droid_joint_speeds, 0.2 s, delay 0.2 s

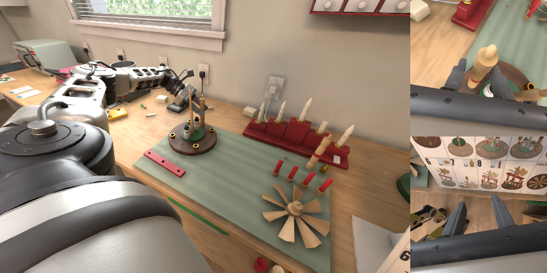R joints 142 98 -121 127 -82 80 -3, 367 -335 1095, 41 28 -87, 57 -82 0, 44. L joints 75 76 -92 52 -28 74 -97, 473 505 977, 44 -66 -61, -83 -55 0, 42. Torso joints 448. Base. Head 49 41. Camera 96 64 1330, 50 57 -65, 75 -66 0

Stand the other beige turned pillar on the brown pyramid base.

[0.00, -0.01, -0.01, -0.01, 0.00, -0.01, 0.00, 0.60, 0.41, -0.04, 0.19, 0.11, -0.43, 0.27, 0.45, 0.62, 0.000, 0.000, 0.000, 0.00, 0.00, 0.00]
